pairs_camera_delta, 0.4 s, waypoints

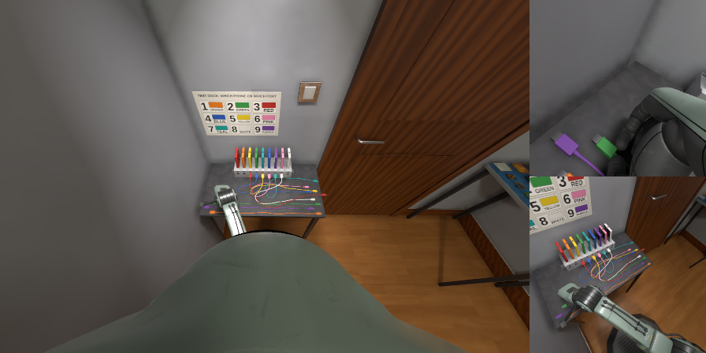R -248 143 960, -23 64 73, -18 -77 62, 1, tips 22 40 128, 25 69 130, 8 52 86, -13 48 77. Base. Camera 1644, 0 -58 -82

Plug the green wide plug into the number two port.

position x=+0 y=-9 z=-14 rotation rx=-0.1 ry=+0.0 rz=+0.0 grip=-1 thumb thumb_x=+0 thumb_y=+2 thumb_z=-1 index index_x=+1 index_y=-3 index_z=-1 middle middle_x=+0 middle_y=+1 middle_z=-5 ring ring_x=+0 ring_y=+1 ring_z=-4 | base forward=+0 left=+0 turn_left=+0.0
